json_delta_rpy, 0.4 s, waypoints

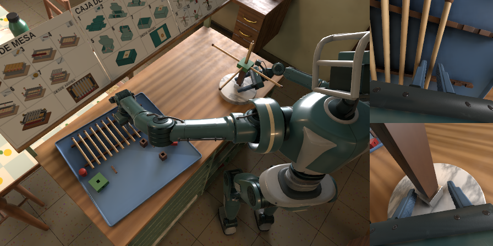R 497 119 860, 3 85 -52, 100 -4 0, 67. L 295 675 849, 0 -1 -100, 56 -83 1, 22. Base. Camera -382 544 1916, 53 -10 -84, -11 -99 4

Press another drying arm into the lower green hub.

{"right": {"position": {"x": -2.2, "y": -3.9, "z": -26.4}, "rotation": {"roll": -3.3, "pitch": 0.1, "yaw": 0.2}}, "left": {"position": {"x": 1.7, "y": 0.3, "z": -8.7}, "rotation": {"roll": 0.1, "pitch": 0.1, "yaw": 0.0}}, "base": {"forward": 0.2, "left": 0.1, "turn_left": 0.0}}
